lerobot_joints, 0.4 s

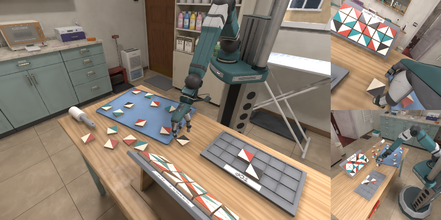R joints -47 46 102 -7 24, 466 471 48, -12 23 -97, 89 47 0, 40, tips 15 9 124, 15 84 125, 6 43 74. Torso joints 630. Base. Camera 615 986 554, -12 -81 -58, -99 15 -1
{"j1.pos": -46.7, "j2.pos": 45.7, "j3.pos": 101.6, "j4.pos": -6.6, "j5.pos": 24.0, "grip.pos": 41, "thumb_x.pos": 15.2, "thumb_y.pos": 9.2, "thumb_z.pos": 124.4, "index_x.pos": 15.5, "index_y.pos": 84.1, "index_z.pos": 125.3, "middle_x.pos": 6.2, "middle_y.pos": 43.4, "middle_z.pos": 74.2, "t1.pos": 630.0, "forward.pos": 0.0, "left.pos": 0.0, "turn_left.pos": 0.0}

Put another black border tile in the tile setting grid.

{"j1.pos": -47.4, "j2.pos": 49.9, "j3.pos": 99.7, "j4.pos": -8.9, "j5.pos": 23.7, "grip.pos": 35, "thumb_x.pos": 15.2, "thumb_y.pos": 16.2, "thumb_z.pos": 124.4, "index_x.pos": 15.5, "index_y.pos": 77.1, "index_z.pos": 125.3, "middle_x.pos": 6.2, "middle_y.pos": 43.4, "middle_z.pos": 73.9, "t1.pos": 630.1, "forward.pos": -0.1, "left.pos": 0.0, "turn_left.pos": 0.0}
